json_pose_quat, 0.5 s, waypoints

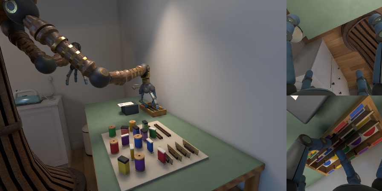R 752 -374 59, 7 -3 -100, 94 -34 8, 25, tips 0 -23 177, 140 0 160, -1 22 180, -140 0 160. L 447 139 252, 0 0 -100, 0 -100 0, 195, tips 0 110 179, 110 0 179, 0 -110 179, -110 0 179. Base. Camera -55 -1157 409, 67 70 -24, 71 -70 -5
{"right": {"position": [0.752, -0.374, 0.059], "rotation": [0.034, 0.818, 0.574, 0.020], "gripper": 0.025, "thumb": [0.000, -0.023, 0.177], "index": [0.140, 0.000, 0.160], "middle": [-0.001, 0.022, 0.180], "ring": [-0.140, 0.000, 0.160]}, "left": {"position": [0.447, 0.139, 0.252], "rotation": [0.001, -1.000, 0.000, 0.001], "gripper": 0.195, "thumb": [0.000, 0.110, 0.179], "index": [0.110, 0.000, 0.179], "middle": [0.000, -0.110, 0.179], "ring": [-0.110, 0.000, 0.179]}, "base": [0.000, 0.000, 0.000]}

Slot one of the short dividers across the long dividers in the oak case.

{"right": {"position": [0.746, -0.385, 0.120], "rotation": [0.035, 0.818, 0.573, 0.019], "gripper": 0.022, "thumb": [0.000, -0.019, 0.179], "middle": [0.000, 0.022, 0.179]}, "left": {"rotation": [0.001, -1.000, 0.000, 0.000]}}
